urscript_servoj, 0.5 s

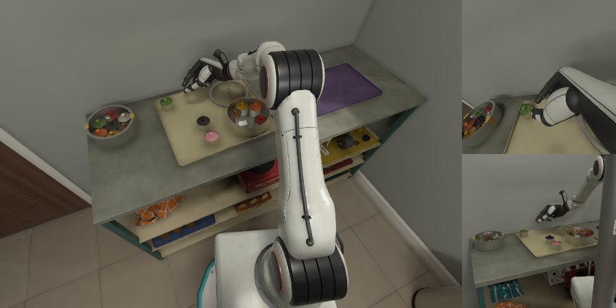R joints -3 47 79 -83 -57 148, 783 279 122, -18 80 -58, 98 21 -1, 5, tips 21 47 177, 23 85 178, 9 62 105, -14 57 94, -31 55 85. Torso joints 461. Camera 14 151 716, 56 -4 -82, -8 -100 0
servoj([-0.0524, 0.8132, 1.3775, -1.4405, -0.9867, 2.5906])
rq_move(246)
set_thumb([0.021, 0.047, 0.177])
set_index([0.023, 0.085, 0.178])
set_middle([0.009, 0.062, 0.105])
set_ring([-0.014, 0.057, 0.094])
set_little([-0.031, 0.055, 0.085])
set_torso([0.461])

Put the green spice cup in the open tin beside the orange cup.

servoj([-0.1664, 0.8930, 1.3124, -1.4019, -0.8768, 2.5509])
rq_move(247)
set_thumb([0.021, 0.048, 0.177])
set_index([0.022, 0.085, 0.178])
set_middle([0.008, 0.061, 0.105])
set_ring([-0.014, 0.057, 0.093])
set_little([-0.030, 0.055, 0.085])
